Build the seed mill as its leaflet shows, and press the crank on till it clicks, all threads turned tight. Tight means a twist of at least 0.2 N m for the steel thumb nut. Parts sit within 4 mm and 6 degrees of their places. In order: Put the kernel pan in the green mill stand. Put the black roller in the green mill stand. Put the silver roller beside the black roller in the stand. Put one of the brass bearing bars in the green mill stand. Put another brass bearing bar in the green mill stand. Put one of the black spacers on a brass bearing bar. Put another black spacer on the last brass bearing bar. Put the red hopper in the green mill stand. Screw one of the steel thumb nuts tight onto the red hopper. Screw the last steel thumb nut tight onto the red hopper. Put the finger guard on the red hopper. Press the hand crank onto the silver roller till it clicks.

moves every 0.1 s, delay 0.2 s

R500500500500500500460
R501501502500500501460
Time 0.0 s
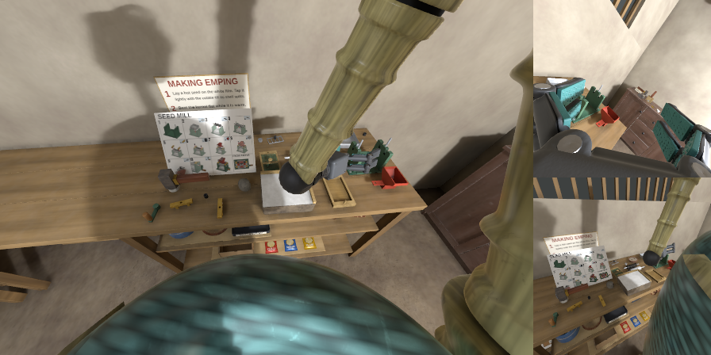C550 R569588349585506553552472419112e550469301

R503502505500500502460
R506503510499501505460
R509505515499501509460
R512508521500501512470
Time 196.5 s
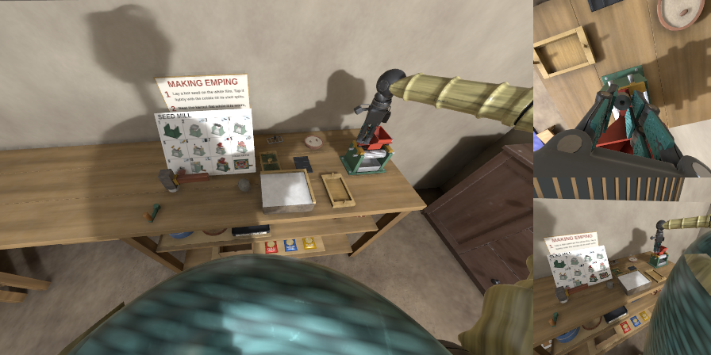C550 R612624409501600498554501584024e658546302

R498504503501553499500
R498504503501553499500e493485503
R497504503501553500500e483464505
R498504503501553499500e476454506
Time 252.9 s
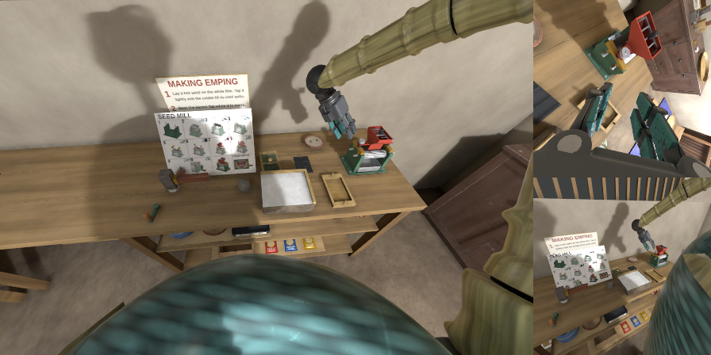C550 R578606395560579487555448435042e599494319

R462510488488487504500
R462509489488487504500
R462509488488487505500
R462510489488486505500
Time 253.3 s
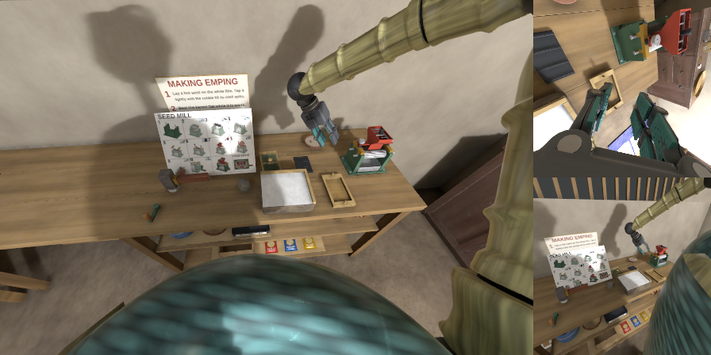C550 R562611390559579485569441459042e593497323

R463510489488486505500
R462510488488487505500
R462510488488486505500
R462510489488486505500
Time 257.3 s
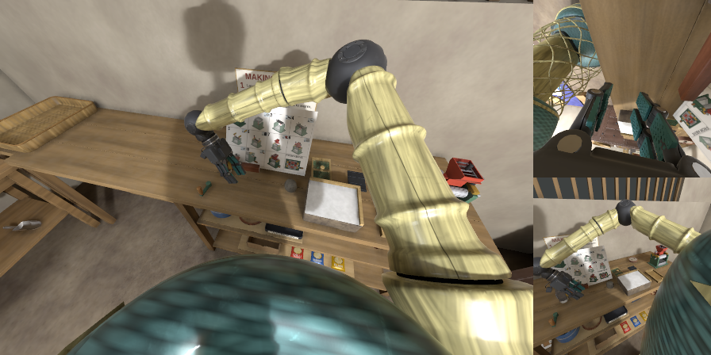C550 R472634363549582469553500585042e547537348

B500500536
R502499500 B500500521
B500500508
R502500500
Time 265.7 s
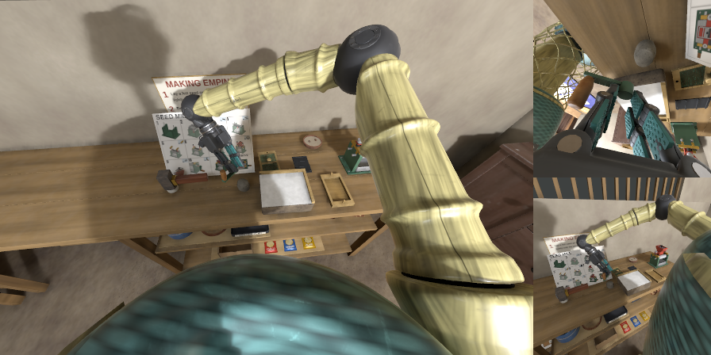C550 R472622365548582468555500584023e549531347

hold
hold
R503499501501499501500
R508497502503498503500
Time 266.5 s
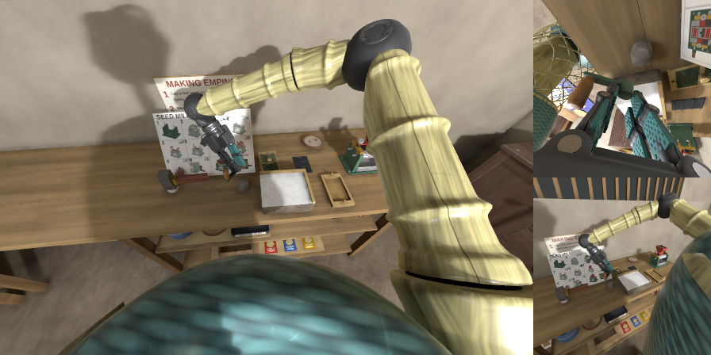C550 R476622366545585474552498585023e556528346

R546487511515492516500e575477477
R547486512516492517500e576476470
R547487512516492516500e569468461
R546487511515493516500e559461453
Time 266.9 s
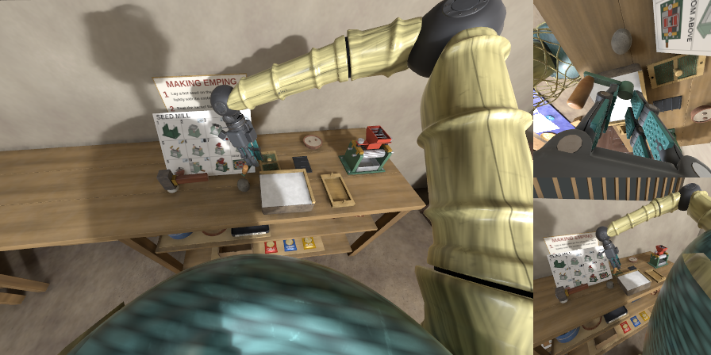C550 R493618370529596497544490589023e583519339

R544487510514493516500e562475454
R543486510514494516500e569498458
R544488511515495516500
R544488512515496516500
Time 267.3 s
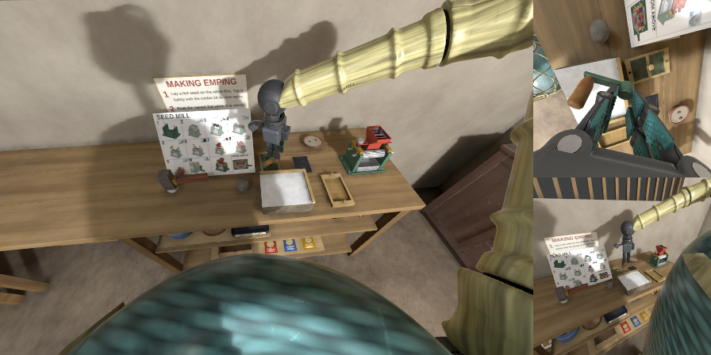C550 R513612376503597522537478590023e612506321

R542487511515496516500
R542487510516496515500
R544488511517497515500
R546487512517497515500
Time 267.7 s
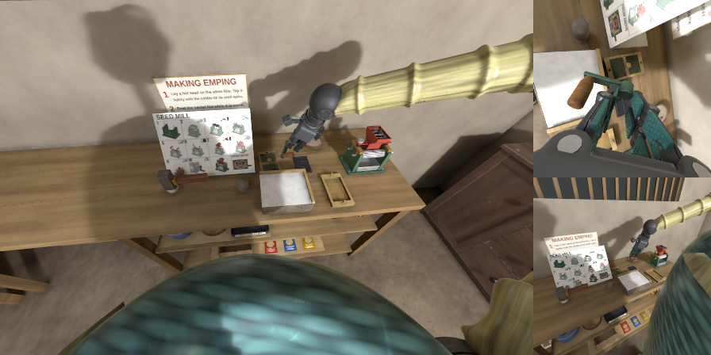C550 R532607381478588543537467587023e643514302

R547486511518497514500
R547485512520497513500e547553445
R550485512522497512500e540555445
R554484514524496511500
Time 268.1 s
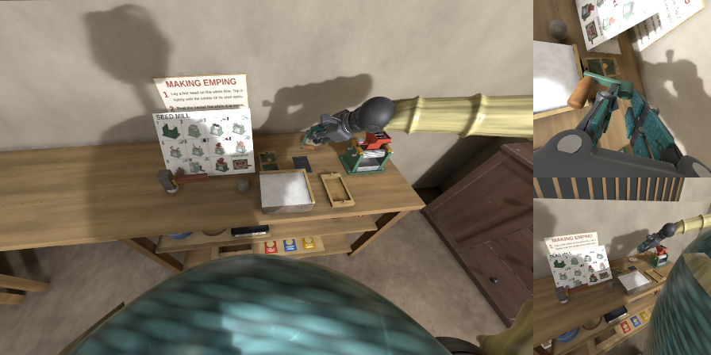C550 R552602386459567561542454578023e668531280

R556483514526496509500
R557483514527496507500
R558485514527495503500
R559487514527493500500e508532473
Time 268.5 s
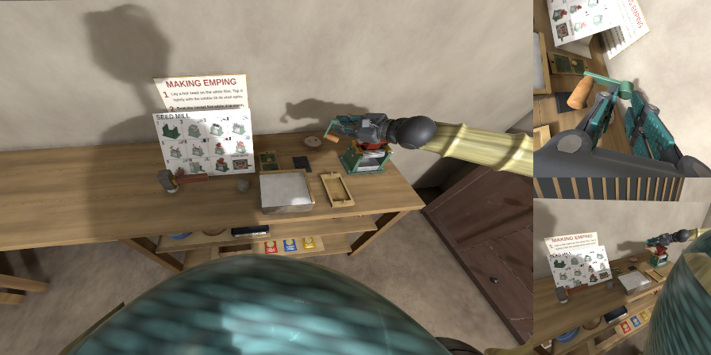C550 R575595391446535577546436562023e682553257

R561489514527493497500e505520481
R560491514526492495500e502512493
R558494514524491492500
R557497515522490489500
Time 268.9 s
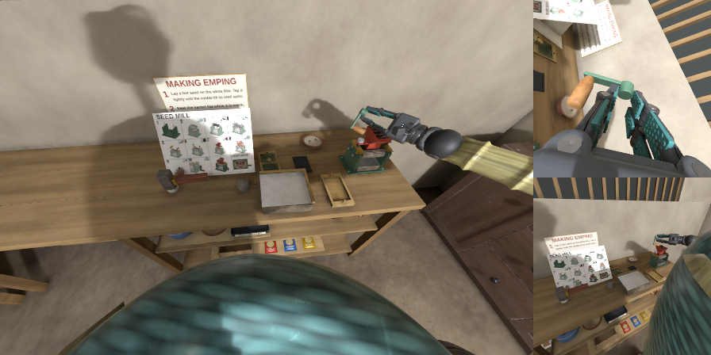C550 R601590397438504578541417537023e686566245

R557498515520488486500
R556499515518488485500
R552500514515488485500
R546501513513489485500
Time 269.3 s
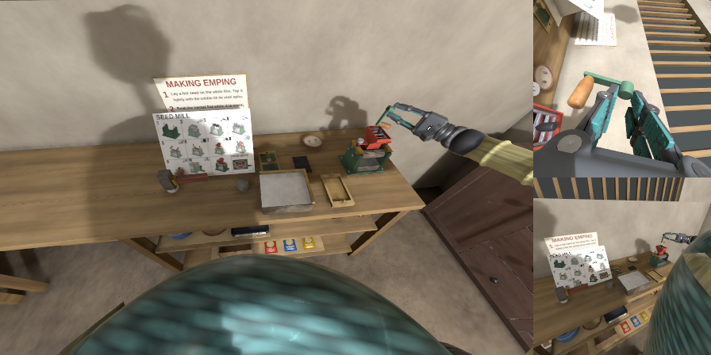C550 R627589402425490566522403511023e685567248

R539506512510491487500
R532513511506493491500
R525524509503496495500
R520534508500498497500
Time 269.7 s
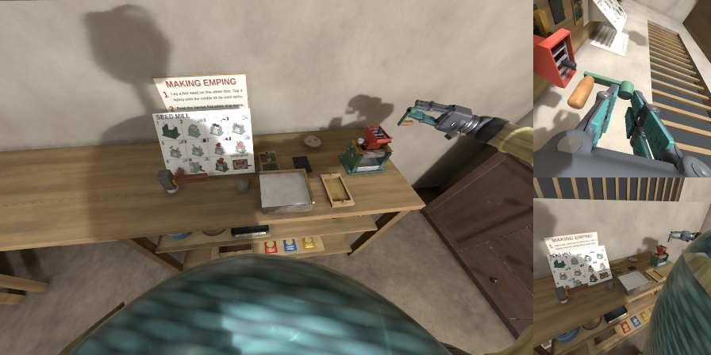C550 R648590406414497550500400494023e682565261

R517545508498500500500
R516553508496501501500
R515559507496502502500
R515560507496502502500e489531523
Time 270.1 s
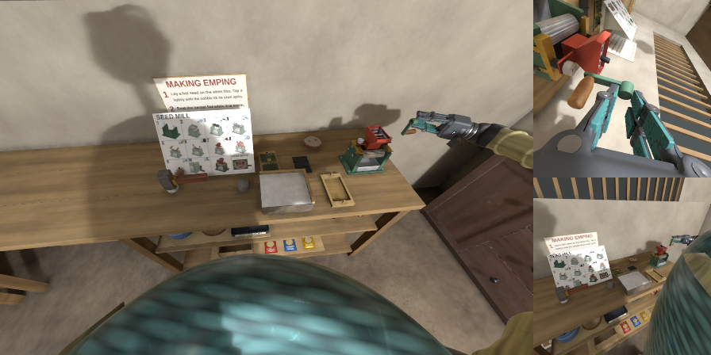C550 R659605409411501546495400493023e679569272

R513556506496502502500
R510549505497502502500
R506537504498501501500
R503526503
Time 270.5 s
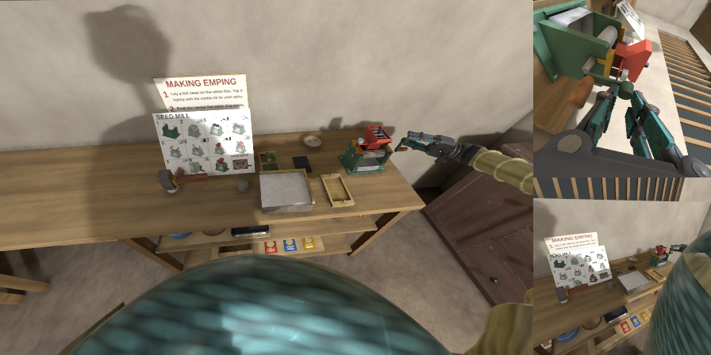C550 R666631411412501548498400499023e674581282

R500516502499501500500
R498508501
R498502501
hold
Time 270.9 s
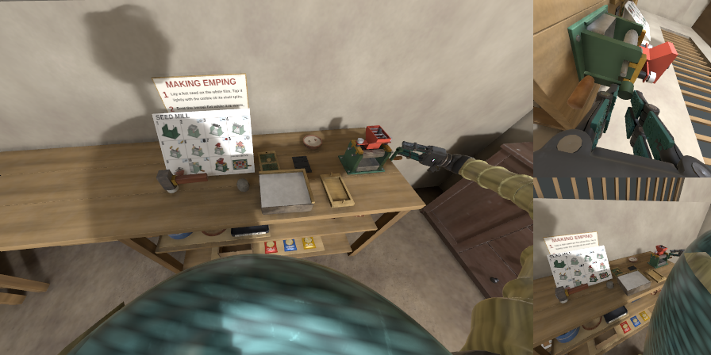C550 R669644411412501548499400501023e670589288

hold
hold
hold
hold
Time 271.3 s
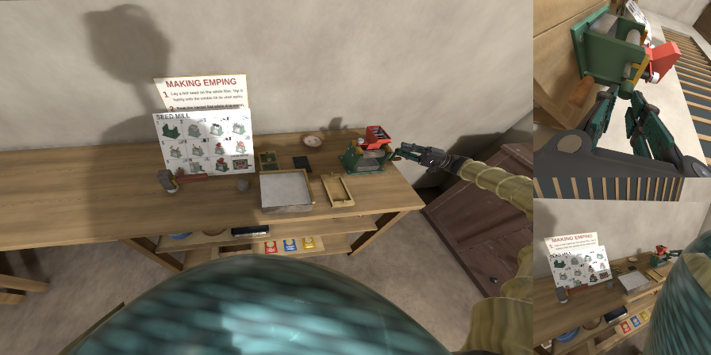C550 R669645412413501549499400501023e670590288

hold
R498498499
hold
hold
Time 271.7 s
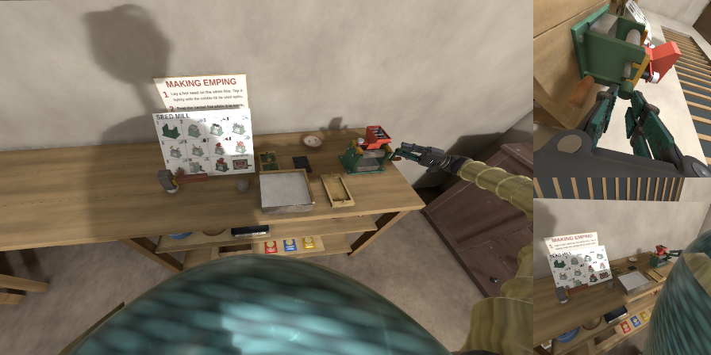C550 R669645412413501549499400501023e670590288

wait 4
R498500499
R496500498
R495500498
R494500498
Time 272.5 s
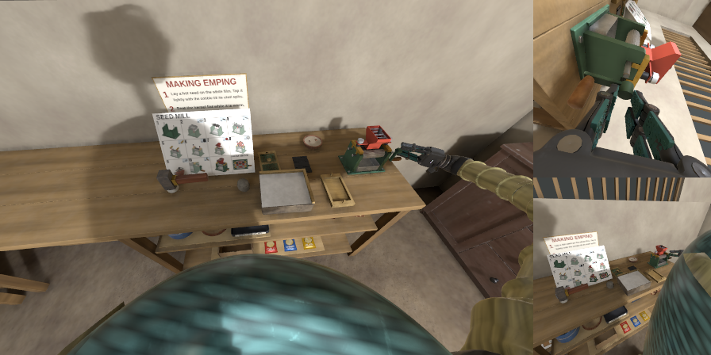C550 R669645412413501549499400501023e670590288

R492501499
R492500498
R492499498
R493499499
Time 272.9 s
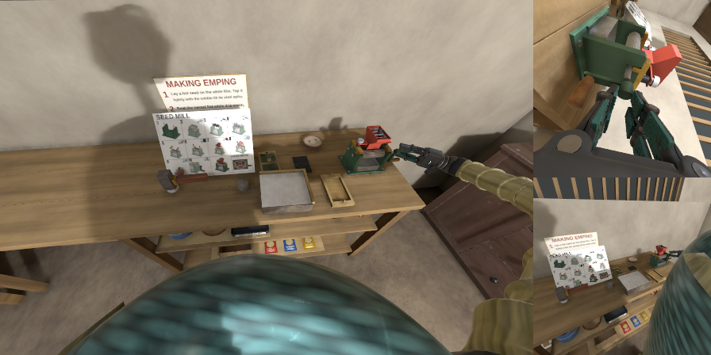C550 R666646411413501549499400501023e671589286

R494499499
R495499499
R496499499
R497499500
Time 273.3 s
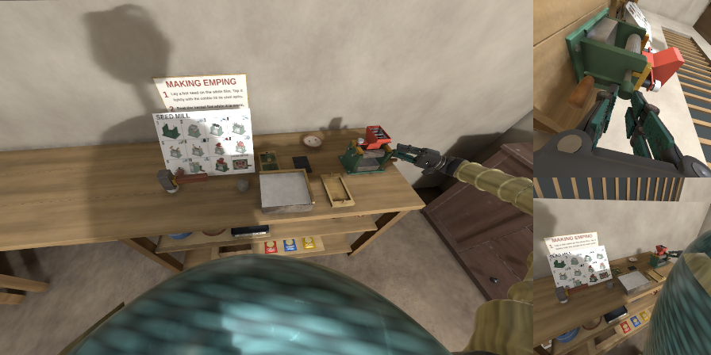C550 R664646410413501549499400501023e672588285

R498499500
hold
hold
R498499499
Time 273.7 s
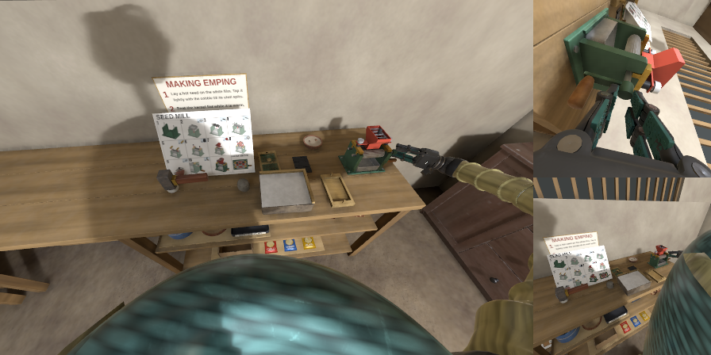C550 R663646410413501549499400501023e672588285

R496499499
R495499499
R494498500
R493498500
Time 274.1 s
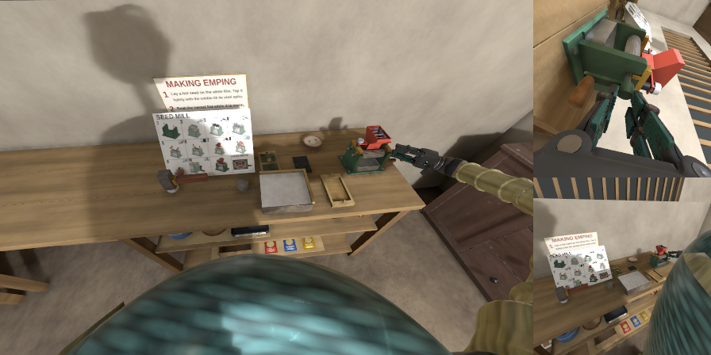C550 R662646410413501549499400501023e672588284

R492499499
R493499499
R492498499
R491498499
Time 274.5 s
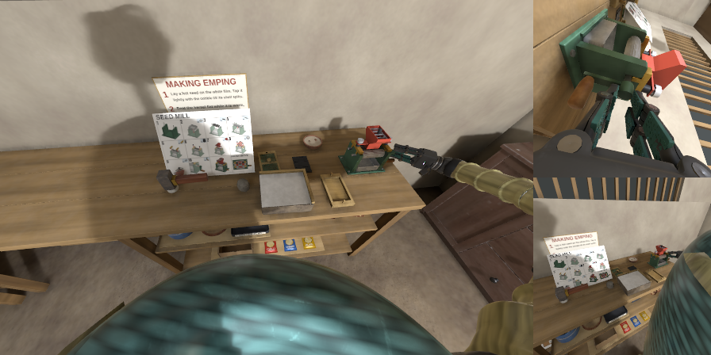C550 R660646410413501549499400501023e673587283

hold
hold
R492498500
R493498500
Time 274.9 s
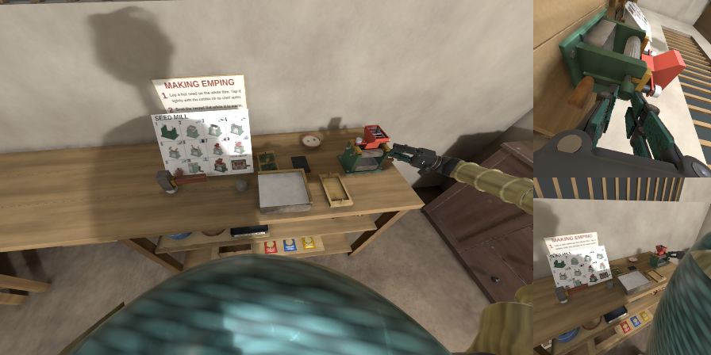C550 R656646410413501549500400501023e670586283

R494498500
R496499500
R498499501
R500499501
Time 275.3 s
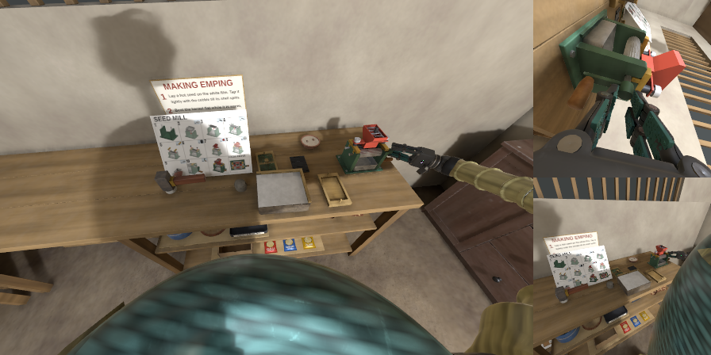C550 R654647411413501549500400501023e668585283

R501499500
R503499499
R504499499500501500500
R504500499
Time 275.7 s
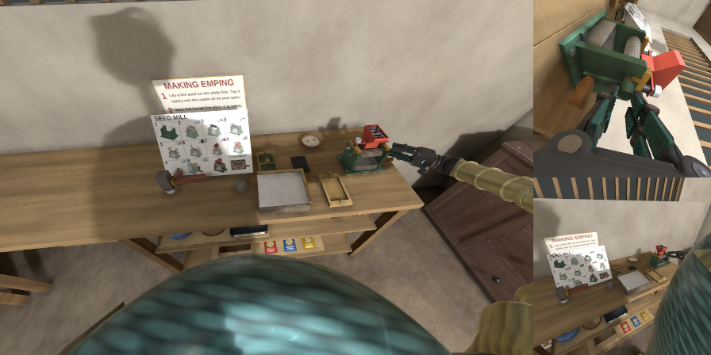C550 R656646410413502548499400501023e669586283

R505500499
hold
hold
R501500499500500500517
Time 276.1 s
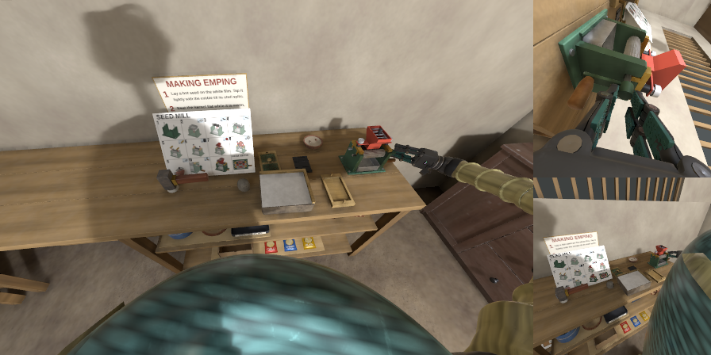C550 R661646410413502549499400502023e674587283

R499500499
hold
hold
R500500498
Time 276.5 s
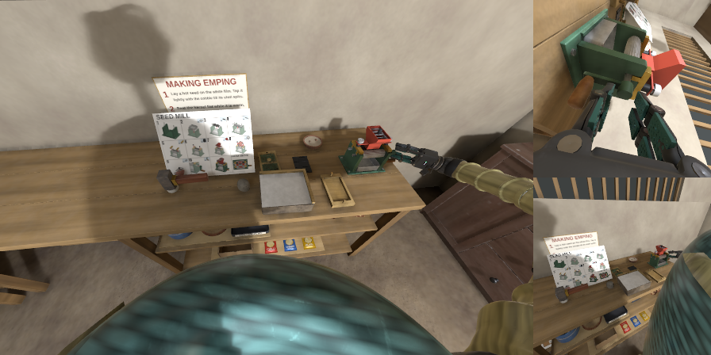C550 R661646410413502549499400501041e673587283

R504499496
R511499493
R516498490
R518496486
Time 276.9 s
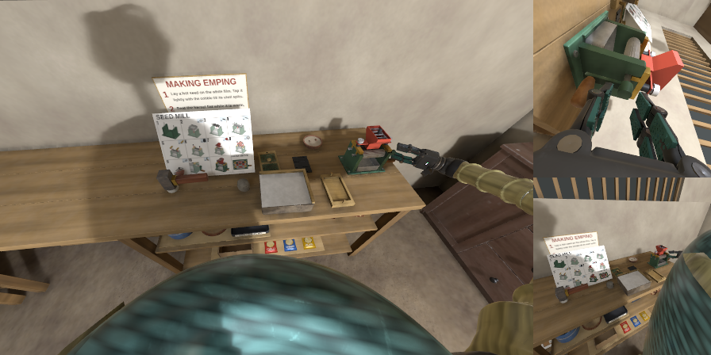C550 R663646409413502549499400501040e673587283

R519491482
R517483476
R513477472
R509471467
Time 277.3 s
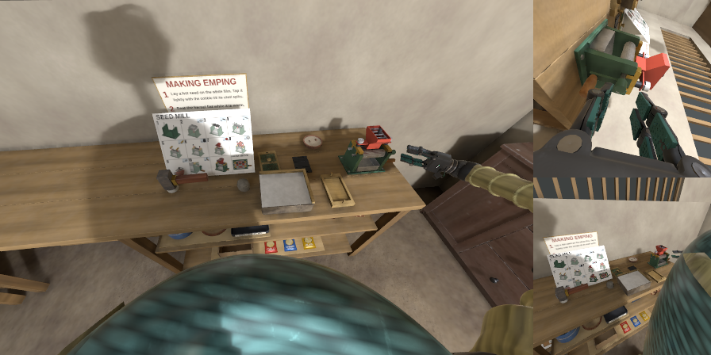C550 R671643402413502549499400502040e675586279

R506467466e516484455
R504467467
R502469470
R501475476
